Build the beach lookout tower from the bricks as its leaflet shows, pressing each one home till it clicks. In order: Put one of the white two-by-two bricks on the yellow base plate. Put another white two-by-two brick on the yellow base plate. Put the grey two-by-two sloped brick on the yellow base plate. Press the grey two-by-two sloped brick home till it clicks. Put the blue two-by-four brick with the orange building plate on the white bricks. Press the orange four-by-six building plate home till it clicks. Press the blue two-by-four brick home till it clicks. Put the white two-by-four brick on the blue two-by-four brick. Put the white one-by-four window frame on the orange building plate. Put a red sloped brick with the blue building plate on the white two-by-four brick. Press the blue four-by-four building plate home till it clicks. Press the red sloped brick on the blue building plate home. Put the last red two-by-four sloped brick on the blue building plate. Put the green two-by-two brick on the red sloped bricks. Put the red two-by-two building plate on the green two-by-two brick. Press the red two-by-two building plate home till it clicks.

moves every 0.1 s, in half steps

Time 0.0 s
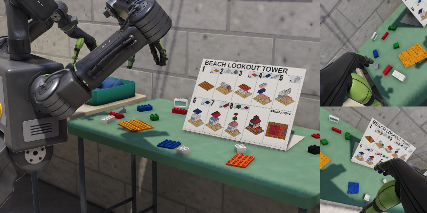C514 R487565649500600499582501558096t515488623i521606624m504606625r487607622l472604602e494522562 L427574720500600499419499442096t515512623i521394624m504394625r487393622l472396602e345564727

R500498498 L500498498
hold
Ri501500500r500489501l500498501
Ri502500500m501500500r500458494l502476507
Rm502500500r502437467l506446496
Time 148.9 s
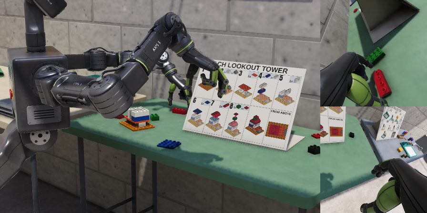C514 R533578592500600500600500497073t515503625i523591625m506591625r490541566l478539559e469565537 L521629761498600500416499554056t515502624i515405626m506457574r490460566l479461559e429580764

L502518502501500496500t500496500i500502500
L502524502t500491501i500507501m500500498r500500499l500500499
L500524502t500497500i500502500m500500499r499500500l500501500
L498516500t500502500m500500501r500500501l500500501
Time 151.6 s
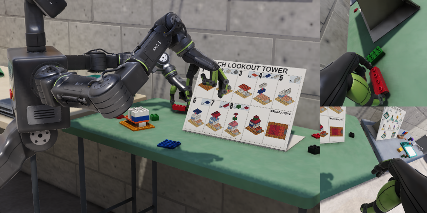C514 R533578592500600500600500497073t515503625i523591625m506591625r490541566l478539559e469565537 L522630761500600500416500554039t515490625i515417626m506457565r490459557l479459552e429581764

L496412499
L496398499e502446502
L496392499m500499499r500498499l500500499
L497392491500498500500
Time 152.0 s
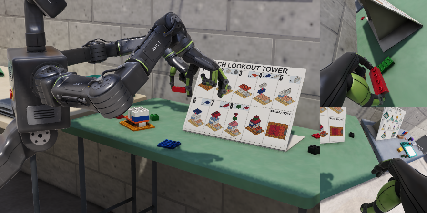C514 R533578592500600500600500497073t515503625i523591625m506591625r490541566l478539559e469565537 L522608761500600500416500554039t515490625i515417626m506455563r490457556l478458551e430571765

L495396479
L492404460
L492416438500498500500
L489440419e496468499
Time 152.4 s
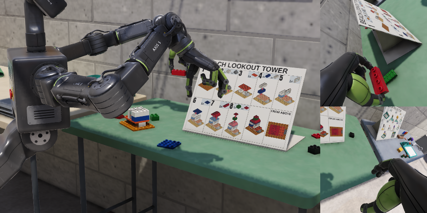C514 R533578592500600500600500497073t515503625i523591625m506591625r490541566l478539559e469565537 L521589751500600500415500553040t515490625i515417626m506455563r490457556l478458551e430562764

L487460405e492476501
L486480398500498500500e496482499
L489492397
L487498394
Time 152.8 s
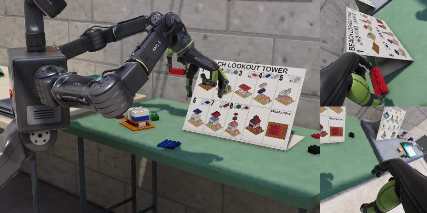C514 R533578592500600500600500497073t515503625i523591625m506591625r490541566l478539559e469565537 L518585728500600501415500552040t515490625i515417626m506455563r490457556l478458551e429558763

L487498394498498500500t502484499
L487498394
L487498394
L487498394500498500500e525476470
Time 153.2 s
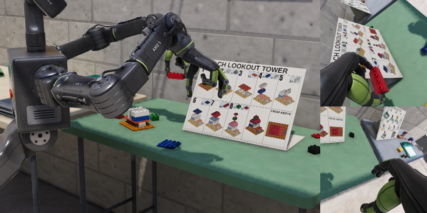C514 R533578592500600500600500497073t515503625i523591625m506591625r490541566l478539559e469565537 L516585705500600500414500551039t516490625i515417626m506455563r490457556l478458551e433556759

L487498394
L487498396
L487500394498498500500
L487502394
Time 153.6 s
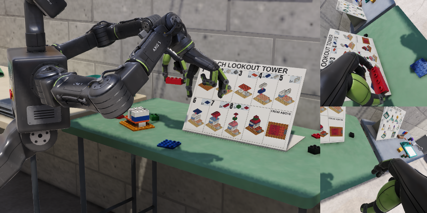C514 R533578592500600500600500497073t515503625i523591625m506591625r490541566l478539559e469565537 L513586682500600500413500550039t516490625i515417626m506455563r490457556l478458551e440551751

L486510398e535482445
L487528405500498500500
L490548413
L493572434
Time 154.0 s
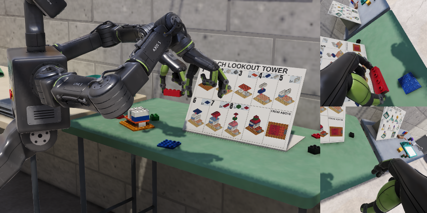C514 R533578592500600500600500497073t515503625i523591625m506591625r490541566l478539559e469565537 L511594662500600501413499549039t516490625i515417626m506455563r490457556l478458551e447550739

L493590454
L496598477498498498500e518542487
L497602491e513544494
L496598497500500500500
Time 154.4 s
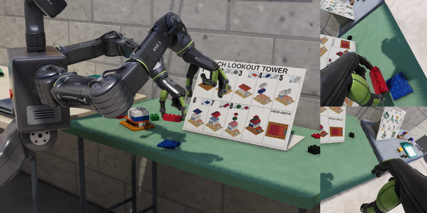C514 R533578592500600500600500497073t515503625i523591625m506591625r490541566l478539559e469565537 L511616657500600500412500548039t516490625i515417626m506455563r490457556l478458551e451559736

L498588500
L498566502
L497544504
L497520504
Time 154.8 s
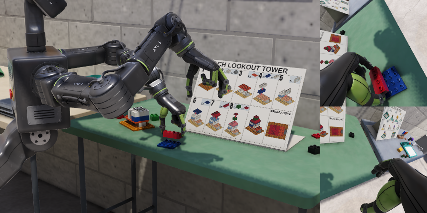C514 R533578592500600500600500497073t515503625i523591625m506591625r490541566l478539559e469565537 L510629657500600500412499548039t516490625i515417626m506455563r490457556l478458551e453568736

hold
Lt500485498
hold
hold
hold
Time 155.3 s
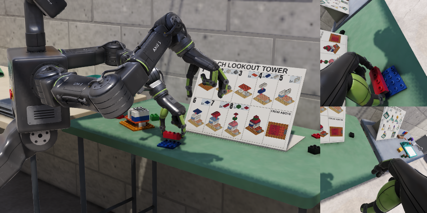C514 R533578592500600500600500497073t515503625i523591625m506591625r490541566l478539559e469565537 L510629657500600500412500548039t515490624i515416626m506455563r490457556l478458551e453568736

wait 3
L494502501
L490508500500502500500
L486510500
L488506500498502500500
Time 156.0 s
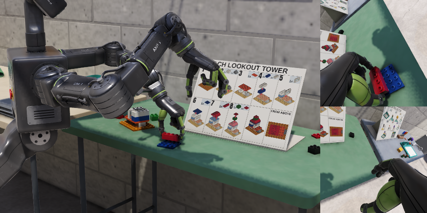C514 R533578592500600500600500497073t515503625i523591625m506591625r490541566l478539559e469565537 L509631657500600500413499549039t515490624i515416626m506455563r490457556l478458551e452569736

L492502501
hold
L498498500
hold
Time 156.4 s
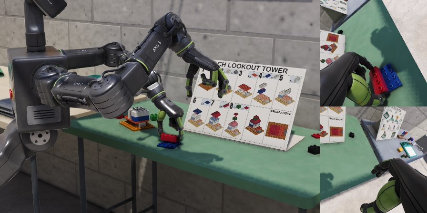C514 R533578592500600500600500497073t515503625i523591625m506591625r490541566l478539559e469565537 L508631657500600499413500549039t515490624i515416626m506455563r490457556l478458551e452570737

hold
hold
L498498502500500502500
hold
L498498500
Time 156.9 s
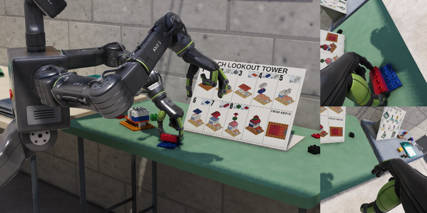C514 R533578592500600500600500497073t515503625i523591625m506591625r490541566l478539559e469565537 L508631657499600499413499549039t515490624i515416626m506455563r490457556l478458551e452570737

L498500500
hold
L498500500
L500500500
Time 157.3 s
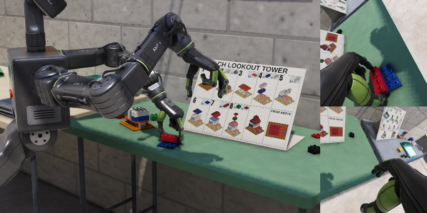C514 R533578592500600500600500497073t515503625i523591625m506591625r490541566l478539559e469565537 L508632657499600499413499549039t515490624i515416626m506455563r490457556l478458551e452570737

L502500500
L502500502
L499500506
L495500505
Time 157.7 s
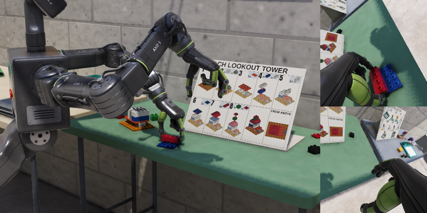C514 R533578592500600500600500497073t515503625i523591625m506591625r490541566l478539559e469565537 L509632657499600499413499549039t515490624i515416626m506455563r490457556l478458551e452570737

L493500503
L494500499
L498500500
L498500498e503496494
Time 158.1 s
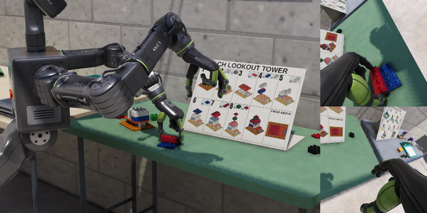C514 R533578592500600500600500497073t515503625i523591625m506591625r490541566l478539559e469565537 L508633657499600499413499549039t515490624i515417626m506455563r490457556l478458551e452571737

L498500500e503496494
Le503498494
hold
hold
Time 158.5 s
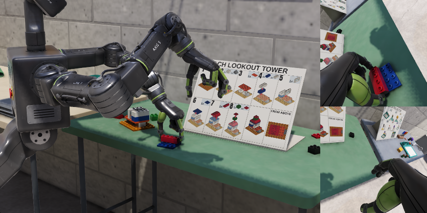C514 R533578592500600500600500497073t515503625i523591625m506591625r490541566l478539559e469565537 L508633657499600499413499549039t515490624i515417626m506455563r490457556l478458551e452570737

L498496502502502502500
L498492502
L498492502
hold
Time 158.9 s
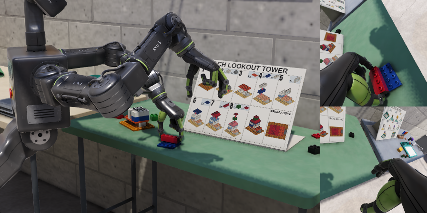C514 R533578592500600500600500497073t515503625i523591625m506591625r490541566l478539559e469565537 L508632657498600500413498550039t515490624i515416626m506455563r490457556l478458551e453569736

hold
hold
hold
L500500502498500500500
hold
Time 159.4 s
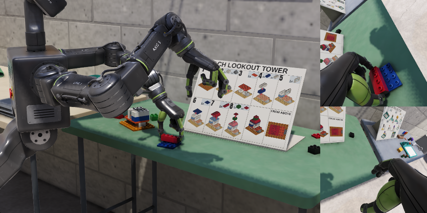C514 R533578592500600500600500497073t515503625i523591625m506591625r490541566l478539559e469565537 L509632657498600499413498550039t515490624i515416626m506455563r490457556l478458551e452569737

L498500500
L498500498
L500500498
L502500502
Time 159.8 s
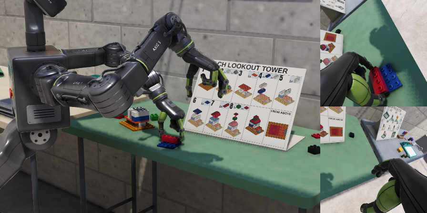C514 R533578592500600500600500497073t515503625i523591625m506591625r490541566l478539559e469565537 L509633657498600499414498550039t515490624i515416626m506455563r490457556l478458551e453570736

L499500506
L497500506
L493500503
L494500499
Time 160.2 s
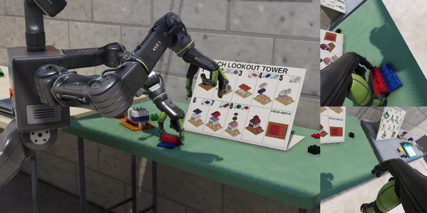C514 R533578592500600500600500497073t515503625i523591625m506591625r490541566l478539559e469565537 L509633657498600499413499550039t515490624i515416626m506455563r490457556l478458551e452570737

L496502499
L498502498
hold
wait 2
L498496500
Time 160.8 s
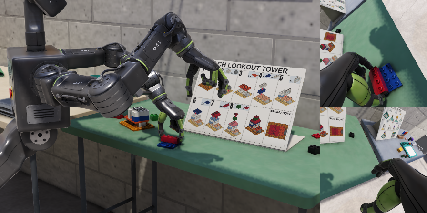C514 R533578592500600500600500497073t515503625i523591625m506591625r490541566l478539559e469565537 L509633657498600499413499550039t515490624i515417626m506455563r490457556l478458551e452570737

L498488500
L498478500
L498474502
L498482502
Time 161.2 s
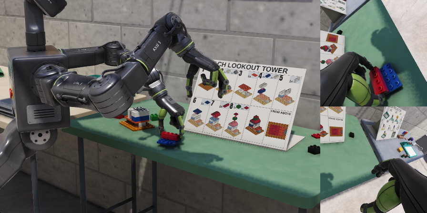C514 R533578592500600500600500497073t515503625i523591625m506591625r490541566l478539559e469565537 L509629657498600499413498550039t515490624i515417626m506455563r490457556l478458551e452568737

L498492502
L498496502
hold
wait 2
L495476503500498500500
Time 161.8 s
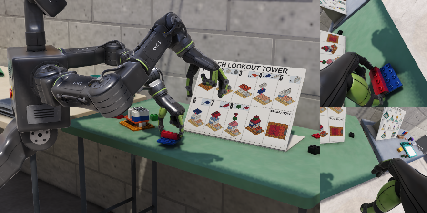C514 R533578592500600500600500497073t515503625i523591625m506591625r490541566l478539559e469565537 L509629657497600499413498550039t515490624i515417626m506455563r490457556l478458551e452568737

L492454511500494500500
L481440527500486498500e485460520
L470436546500476500500e474452532
L463450555500468500500e469460540
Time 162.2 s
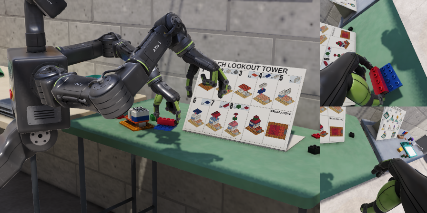C514 R533578592500600500600500497073t515503625i523591625m506591625r490541566l478539559e469565537 L505616664498600499408499538039t515490624i515417626m506455563r490457556l478458551e449560742

L462464557498464500500e470470538
L462478557500464500500e470476536
L464486557500464500500
L464490557500464500500
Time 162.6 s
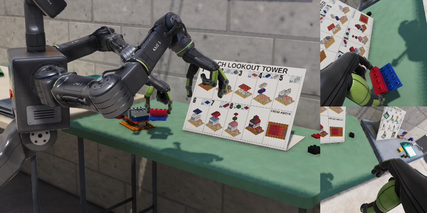C514 R533578592500600500600500497073t515503625i523591625m506591625r490541566l478539559e469565537 L497612676499600498401499511039t515490624i515417626m506455563r490457556l478458551e442555750

L462492557500464500500
L462492557500464500500
L462494559500464502500t502485499
L462494559500464502500e472486522
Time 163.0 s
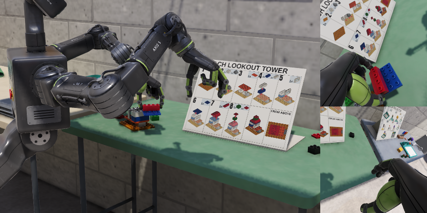C514 R533578592500600500600500497073t515503625i523591625m506591625r490541566l478539559e469565537 L489611689499600497401499484039t515490624i515417626m506455563r490457556l478458551e436554756

L462494557500464500500e472484520
L462494559502464500500
L462494561500466502500
L456496568500468502500
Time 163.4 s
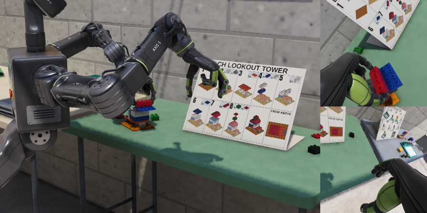C514 R533578592500600500600500497073t515503625i523591625m506591625r490541566l478539559e469565537 L481610701500600497409499459039t516490624i515417626m506455563r490457556l478458551e429552762

L452498573500472500500
L459506562500482500500
L471510544500490500500e459506526
L484508524
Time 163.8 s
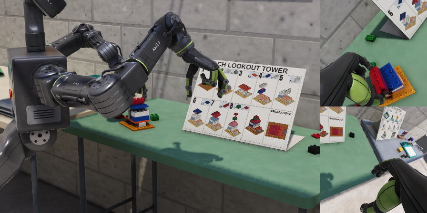C514 R533578592500600500600500497073t515503625i523591625m506591625r490541566l478539559e469565537 L474612713501600497415499448039t516490624i515417626m506455563r490457556l478458551e418554770

hold
hold
hold
hold
hold
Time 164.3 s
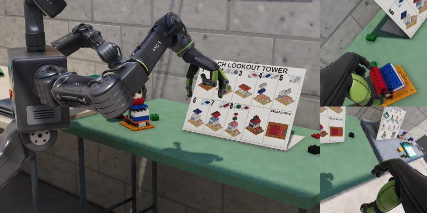C514 R533578592500600500600500497073t515503625i523591625m506591625r490541566l478539559e469565537 L474612714500600497415499448039t516490624i515417626m506455563r490457556l478458551e417554770

L500502502502504502500
L504504503504506503500
L504506503502506502500
L502504502502504502500
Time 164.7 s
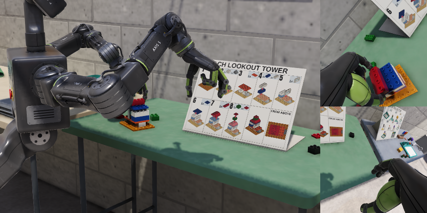C514 R533578592500600500600500497073t515503625i523591625m506591625r490541566l478539559e469565537 L475613714499600499413498451039t516490624i515417626m506455563r490457556l478458551e417554770

hold
Lt500485499
hold
hold
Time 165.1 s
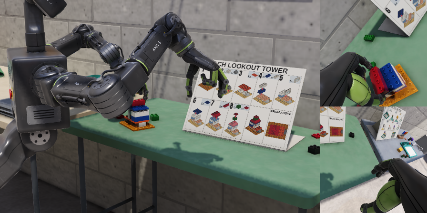C514 R533578592500600500600500497073t515503625i523591625m506591625r490541566l478539559e469565537 L475613714498600499413498451039t515490624i515417626m506455563r490457556l478458551e417554770

L500500502
L499500504498500500500
L499502504
L500500500
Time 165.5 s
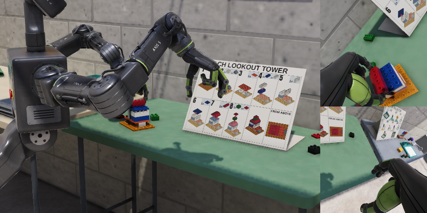C514 R533578592500600500600500497073t515503625i523591625m506591625r490541566l478539559e469565537 L475614714498600498413497451039t515490624i515417626m506455563r490457556l478458551e417555770

L500500500
L500500502
L499500506
L497500506
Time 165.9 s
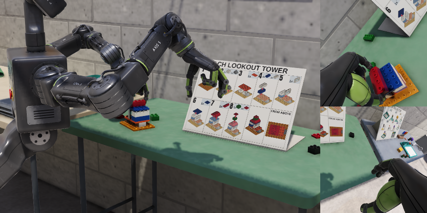C514 R533578592500600500600500497073t515503625i523591625m506591625r490541566l478539559e469565537 L476614715498600498413497451039t515490624i515417626m506455563r490457556l478458551e417555770

L493500503
L494500499
L496500497
L498502498
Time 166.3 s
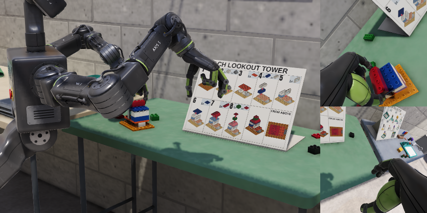C514 R533578592500600500600500497073t515503625i523591625m506591625r490541566l478539559e469565537 L475614714498600498413497451039t515490624i515417626m506455563r490457556l478458551e417555770

L500502500
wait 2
L498504502t501481498i502519498m500500501
L498508502t502469494i503530494r500500501l501500501
L496510501498500502500t503462492i504537491
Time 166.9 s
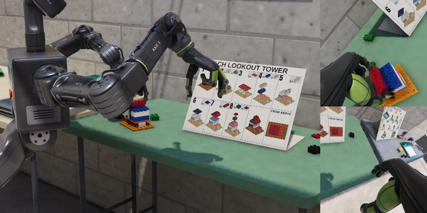C514 R533578592500600500600500497073t515503625i523591625m506591625r490541566l478539559e469565537 L475615714498600499413498451039t515490624i515417625m506455563r490457556l478458551e417556770

L496514499t503460490i504538490
L494518499r500500499
L494520501m500500499l500500499
L494520501
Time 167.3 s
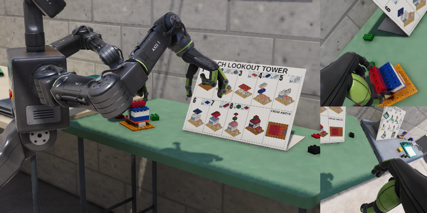C514 R532577592500600500600500497073t515503625i523591625m506591625r490541566l478539559e469565537 L475616714499600498413498451038t514488624i514417625m506455563r490457556l478458551e417556771

hold
L498506502
L500496502
L500494502
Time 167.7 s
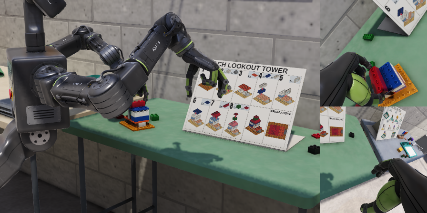C514 R533578592500600500600500497073t515503625i523591625m506591625r490541566l478539559e469565537 L475615714498600498413497451038t515488624i514417625m506455563r490457556l478458551e417556771

L500496500500500500500
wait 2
Lt502470494i503530494
Lt501490499i501510499
Lt500501500i500499500
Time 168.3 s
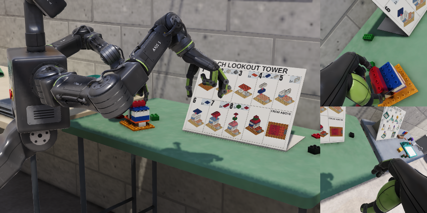C514 R533578592500600500600500497073t515503625i523591625m506591625r490541566l478539559e469565537 L475615714498600498413497451039t515489624i514416625m506455563r490457556l478458551e417556770

Lt500503500i500497500
Lt500505500i500496500
Lt500509500i500492500m500501505r500502504l500501504
Lt500506500i500495500m500502507r500501504l500501503
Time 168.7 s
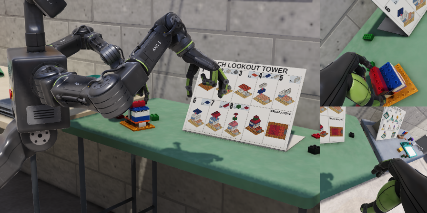C514 R533578592500600500600500497073t515503625i523591625m506591625r490541566l478539559e469565537 L475615714498600498413497451048t515495624i514410625m506455564r490458557l478459552e417556770

Lt500502500i501500500m500502507r500502507l501502505
L498498500t500498500m500500506l500500503
L504494488502500498500m500500504r500500503l500500503
L510492475m500499503r500500502l500500502e530486481
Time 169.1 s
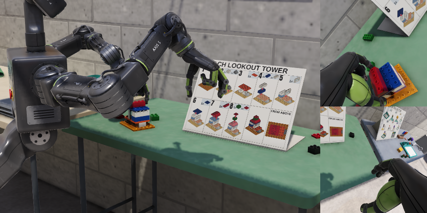C514 R533578592500600500600500497073t515503625i523591625m506591625r490541566l478539559e469565537 L476615713498600498413498451048t515497624i515410625m506457572r490460563l478460557e418556770

L516494466503500496500r500500502e539484472
L516496466503500496500m500500501l500500501
L509498479r500500501l501500501
hold
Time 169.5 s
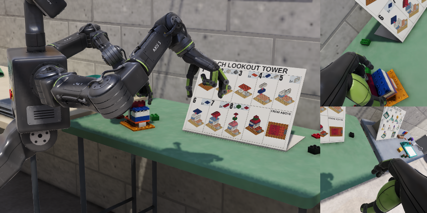C514 R533578592500600500600500497073t515503625i523591625m506591625r490541566l478539559e469565537 L479614707500600500413500451048t515496624i515410625m506456574r490460565l478460558e426553765

hold
Lt500494500i500507500l500501501
Lt500488500i500513500
Lt500489500i500513500
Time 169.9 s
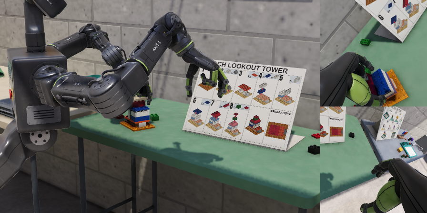C514 R533578592500600500600500497073t515503625i523591625m506591625r490541566l478539559e469565537 L479614707500600500413500451039t515491624i515417625m506457574r490460566l479461559e426553765

Lt500490500i500512500
Lt500491500i500512500
Lt500491500i500511500
Lt500491500i500505500
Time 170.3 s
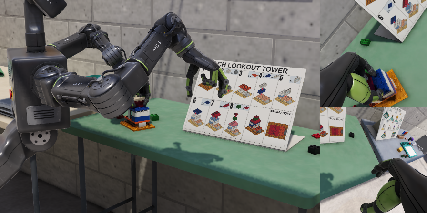C514 R533578592500600500600500497073t515503625i523591625m506591625r490541566l478539559e469565537 L479614707500600500413500451019t515478625i515433625m506457574r490460566l479461560e426553765

Lt500499500
Lt501496499i501507499m500500499r500500499l500500499
Lt500496500i500502500m499500500r500500501l500499500
Lt500495499i500504499m499500500r499500500
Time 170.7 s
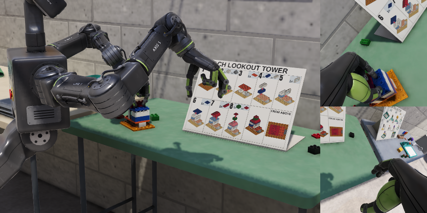C514 R533578592500600500600500497073t515503625i523591625m506591625r490541566l478539559e469565537 L479614707500600500413500451010t515473624i516438625m506457574r490460566l478461559e426553765

Lt501489497i501509497m500500498r500500498l500499498
Lt500498500i500502500m501500500r500501500l501500500
Lt500495499i500505499m500500499r500500499l501500499
Lt499505502i499494502m500500502r500500501l500501501
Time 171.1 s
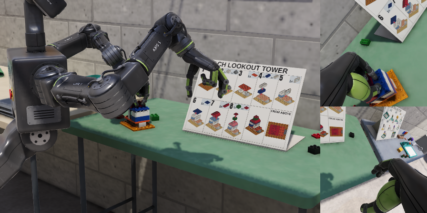C514 R533578592500600500600500497073t515503625i523591625m506591625r490541566l478539559e469565537 L479614707500600500413500451002t515467623i516443624m506457573r490460565l479460559e426553765

Lt499503501i499494501
Lt500503501r500500501
hold
L498502502
